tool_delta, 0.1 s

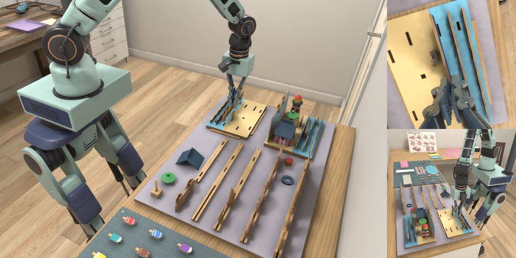R 151 587 946, 0 100 0, -89 0 46, 2. Base. Camera 662, 0 60 80, 100 -1 0

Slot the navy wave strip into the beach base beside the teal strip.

R501500506500500500498
